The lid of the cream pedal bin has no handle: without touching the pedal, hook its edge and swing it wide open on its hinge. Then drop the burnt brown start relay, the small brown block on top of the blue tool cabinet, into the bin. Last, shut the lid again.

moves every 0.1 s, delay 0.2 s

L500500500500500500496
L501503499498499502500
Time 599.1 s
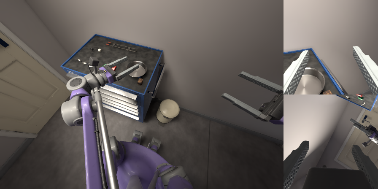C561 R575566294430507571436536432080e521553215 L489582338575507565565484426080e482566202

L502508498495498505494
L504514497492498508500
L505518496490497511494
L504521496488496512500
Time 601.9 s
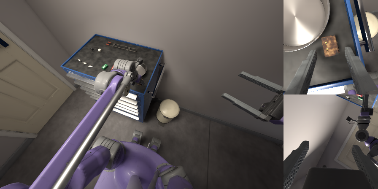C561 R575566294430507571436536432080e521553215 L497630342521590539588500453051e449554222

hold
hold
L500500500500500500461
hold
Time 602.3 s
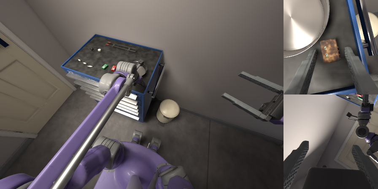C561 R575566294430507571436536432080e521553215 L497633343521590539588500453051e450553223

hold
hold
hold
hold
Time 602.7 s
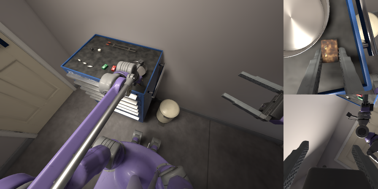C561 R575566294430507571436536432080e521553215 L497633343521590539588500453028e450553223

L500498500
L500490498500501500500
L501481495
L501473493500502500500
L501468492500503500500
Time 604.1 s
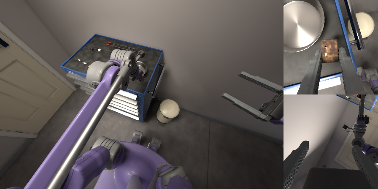C561 R575566294430507571436536432080e521553215 L498616339523590537586500448028e447555218

R513538512504498496500 L524502467500514501500
R515546514505498494500 L529505460499517501500
R515550514506498493500 L529513458499517500500
R514552513506497493500 L528521459499516500500
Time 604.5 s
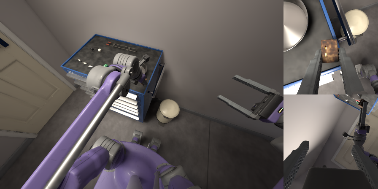C561 R578576297428507569439541433080e528552217 L504617330526590535579501438028e442557216

R512552513506497493500 L525530464499515500500
R512552512505498493500 L521537469499513500500
R511553510505498493500 L517543475499510500500
R510553509505497493500 L513547481499508501500
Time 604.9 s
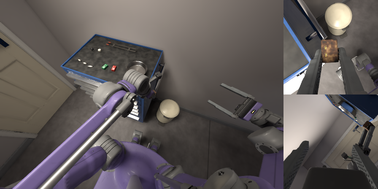C561 R584598303426507567446553435080e544552224 L516625313533591527562501421028e430560217

R509554508505497494500 L511549485499506501500
R508554508506498494500 L509550487499505500500
R506554506506498493500 L508550487499505500500
R505554505505497493500 L508550487500505500500
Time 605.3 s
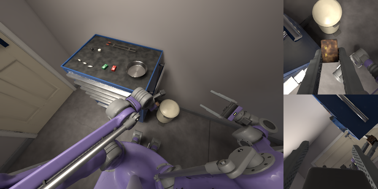C561 R589624307424508564455565438080e567560236 L523648303535591521550501414028e429557225

R505555504505497493500 L509550487500505500500
R504555504505497493500 L509550488499505501500
R503555503505497493500 L508550488499505501500
R502555502506497493500 L507548488499505500500
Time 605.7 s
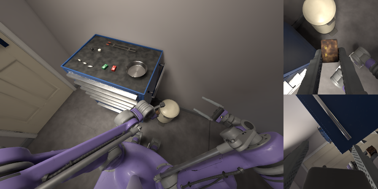C561 R591648310422510562464574443080e583572245 L527671298537591519544501410028e444552241

R502555501506498493500 L505538489499504500500
R502555501505498493500 L503527492499503501500
R501554500505497494500 L501514496
R501554501505497494500
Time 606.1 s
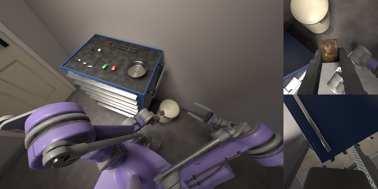C561 R592672310421512560474582449080e596589253 L530689293538591515538500407028e466553260

R501555501506497493500 L500500500
R501555501506497493500
R502555501505497493500
R502552501505497494500
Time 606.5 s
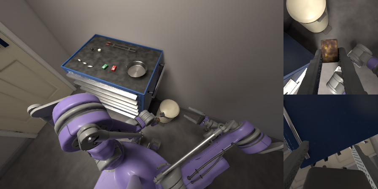C561 R593693311420514558482588455080e603605257 L530691292538591515537500407028e468554261

R501542501504498495500
R500530500503499496500
R500516500
R500505500500499499500
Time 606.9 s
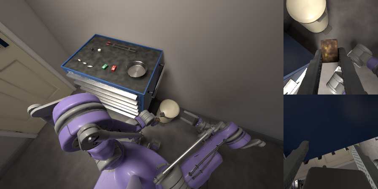C561 R593717311419516556492592462080e608627260 L530691292538591515537500407028e468554261

hold
hold
R500501500 L500501499
R500505500e499504499 L500505499e500505499
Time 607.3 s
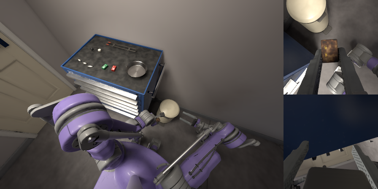C561 R593719311419517556494593463080e608628260 L530691292538591515537500407028e468554261

R500510499e499509499 L500510500e498510498
R500515499e498514498 L500515500e497515497
R500518500e498518499 L500519499e501518500
R500523500e498522499 L500523500e505521503
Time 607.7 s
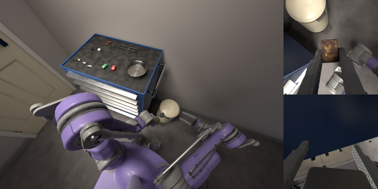C561 R593720311419517556494593463080e607628260 L530692292538591515537500407028e469554261

R500520500e499520499 L500520501e501519501
R500519500e498518499 L500519501e499519499
R500518500e499517499 L500517500e497518498
R500517501e499516500 L500516500e497517498
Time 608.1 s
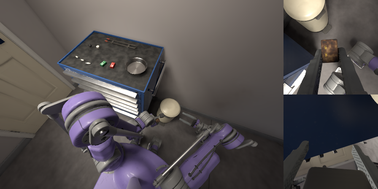C561 R593721310419517556494593463080e606631259 L530694292538591515537500407028e471556263

R500517501e499516500 L500517500e498517499
R500517500e499517500 L500518500e499518500
R500519500e499518500 L500520500e497520499
R500518500e499517501 L500518500e497519499
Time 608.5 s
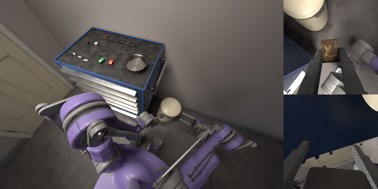C561 R593722310419517556494593463080e606631258 L530694291538591515537500407028e470556262

R500517501e500517501 L500517501e497517499
R500518501e500517501 L500518501e495519498
R500519500e500518501 L500518500e495519499
R500517500e500516501 L500516500e495518498
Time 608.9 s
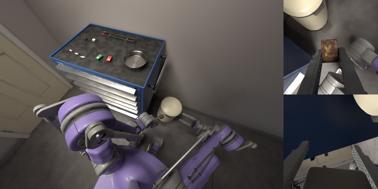C561 R592722309419517556494593463080e605630257 L529694290538591515537500407028e470555261

R500518500e500517502 L500518500e495519499
R500519500e500517502 L500519500e495521499
R501518500e500517502 L500518500e496519500
R501515500e500514502 L500515500e494517498
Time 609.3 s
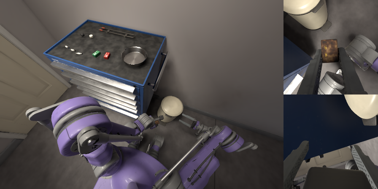C561 R591721307419517556494593463080e604630256 L528693288538591515537500407028e467556259

R500513500e500512502 L500513500e491516496
R500513500e501513503 L500514500e491516496
R500515501e501515503 L501516500e492518497
R500518501e501517503 L500518500e493520498
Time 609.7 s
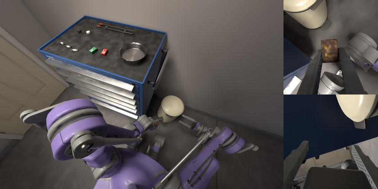C561 R591721304419517556494593463080e604629255 L527693286538591515537500407028e465555257

R500519500e501518503 L500519500e494520500
R500517500e501516503 L500516500e495518501
R500515500e501514503 L500514500e492516498
R500512500e501511502 L499512500e492515497
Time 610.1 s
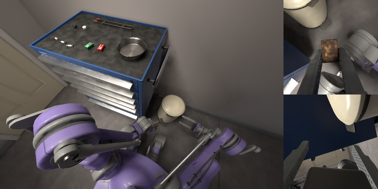C561 R590719302419517556494593463080e603627253 L526692283538591515537500407028e462554254

R500508499e501507501 L500509500e493512498
R500504499
hold
hold
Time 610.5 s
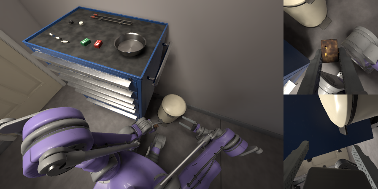C561 R589718300419517556494593463080e603625252 L526690281538591515537500407028e458552251

L500501500
hold
R499502501500500500480
R493510505
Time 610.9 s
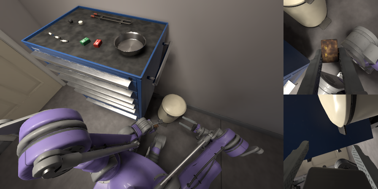C561 R589718300419517556494593463080e603625252 L526690281538591515537500407028e459552252

R486518509500501500470
R481520512
R479518514
R478513515
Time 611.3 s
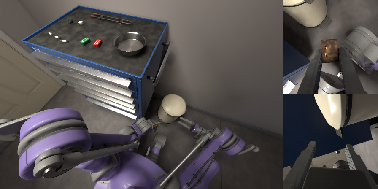C561 R585723303419517556493593463046e601630255 L526690281538591515537500407028e459552252

R479507514
R481502513
R483499511
R490493507
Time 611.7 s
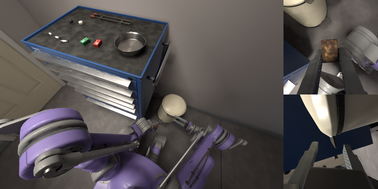C561 R577727308419517556493593463046e598633259 L526690281538591515537500407028e459552252

R497486504500501499500
R503478506499502499500
R506471510499503500500
R507462515499505500500
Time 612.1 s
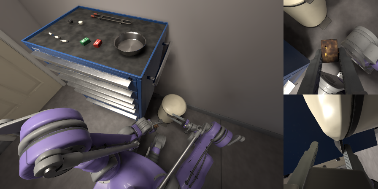C561 R572723312420518557494593463046e595626262 L526690281538591515537500407028e459552252

R508455517499506500500
R509452518499506501500
R510453520499506502500
R511454523499506501500
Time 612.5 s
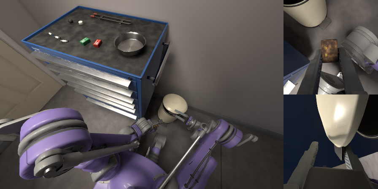C561 R575706318424519562491592461046e591608260 L526690281538591515537500407028e459552252

R512456526500507501500
R515461531500509501500
R517466536498511500500
R518472538496513499500
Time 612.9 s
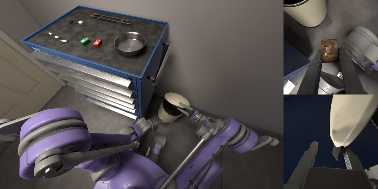C561 R581687329430519569486591461046e584592257 L526690281538591515537500407028e459552252

R518477539494515498500
R518482538491515498500
R518486537488513498500
R518490537487512498500
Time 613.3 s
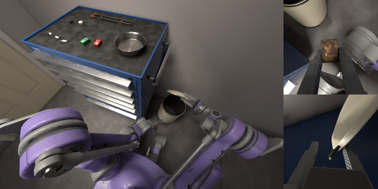C561 R588675345445527579480588457046e575582254 L526690281538591515537500407028e459552252

R517493538487512498500
R516495535488511497500
R515497530490510497500
R512500524492508498500
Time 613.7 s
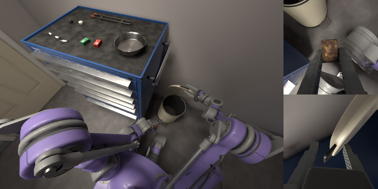C561 R595671359458542580475580445046e571578253 L526690281538591515537500407028e459552252

R509501519493505498500
R506501514495504498500
R505501511496503499500
R503501506498502499500
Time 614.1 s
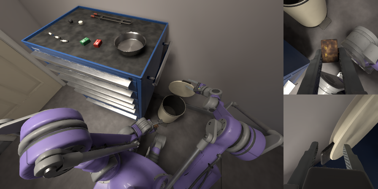C561 R600670370469554578471573438046e569579255 L526690281538591515537500407028e459552252

hold
hold
L509505508501500500500
R500500500 L520510517503500501500
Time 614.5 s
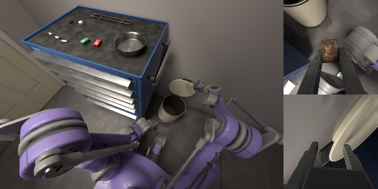C561 R602671373472558577470571436046e568579256 L526690281538591515537500407028e459552252

L529514525503501502500
L534517528504501502500
L536518531504500502500
L537518531504500502500
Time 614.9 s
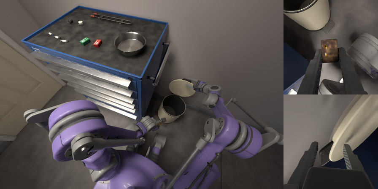C561 R602671373472557577470571436046e568579256 L535695289536591518536504407028e473558262

L537519532504501502500
L537519532505501502500
L537518532505500502500
L537518531504500502500
